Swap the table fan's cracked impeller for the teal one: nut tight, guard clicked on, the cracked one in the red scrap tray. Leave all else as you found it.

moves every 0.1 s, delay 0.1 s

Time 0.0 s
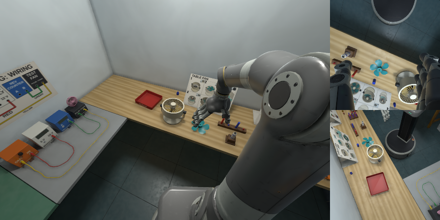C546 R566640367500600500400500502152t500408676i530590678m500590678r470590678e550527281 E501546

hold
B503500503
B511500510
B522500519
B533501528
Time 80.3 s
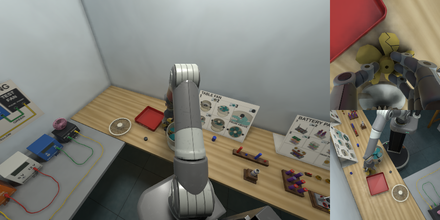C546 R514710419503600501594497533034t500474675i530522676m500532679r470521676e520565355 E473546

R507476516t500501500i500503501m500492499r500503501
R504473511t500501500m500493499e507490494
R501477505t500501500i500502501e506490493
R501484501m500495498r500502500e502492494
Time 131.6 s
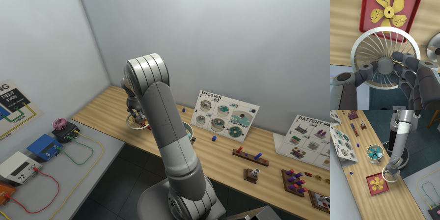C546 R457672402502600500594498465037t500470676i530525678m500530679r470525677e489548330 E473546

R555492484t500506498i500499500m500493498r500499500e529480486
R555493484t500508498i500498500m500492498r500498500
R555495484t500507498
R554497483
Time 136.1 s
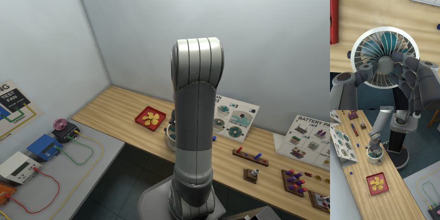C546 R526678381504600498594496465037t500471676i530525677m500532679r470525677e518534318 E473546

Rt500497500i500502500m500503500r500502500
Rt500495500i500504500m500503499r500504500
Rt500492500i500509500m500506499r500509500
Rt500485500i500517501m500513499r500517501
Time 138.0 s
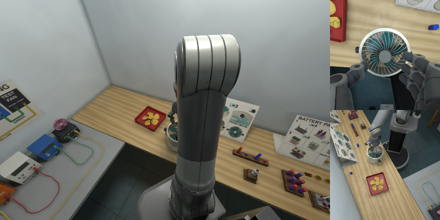C546 R526657381504600499594496465091t500443676i530557679m500557678r470557679e520528301 E473546

R500463500t500471499i500521500m500521500r500521500
R500475501t500476499i500516501m500516501r500516501
R500487501t500486500i500509501m500510501r500509501
R500495500i500509499m500509499r500509499
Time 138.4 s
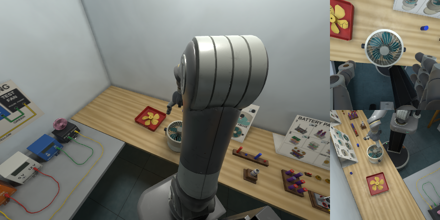C546 R526642381504600499594496465150t500410676i530584679m500583679r470584679e521526295 E473546

Rt500499500
Rr500504499
hold
hold
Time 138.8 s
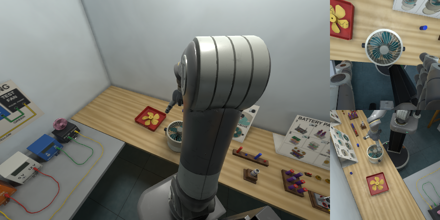C546 R526642381504600498594495465152t500408676i530590678m500590678r470591678e521526295 E473546

hold
hold
hold
hold
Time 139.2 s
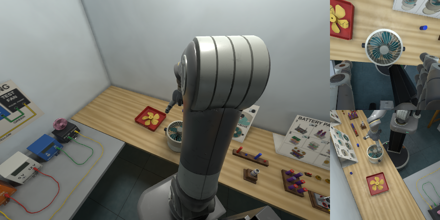C546 R526642381504600498594495465152t500408676i530590678m500590678r470591678e521526295 E473546

hold
hold
hold
hold
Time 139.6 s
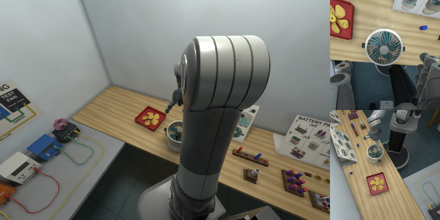C546 R526642381504600498594495465152t500408676i530590678m500590678r470591678e521526295 E473546

done
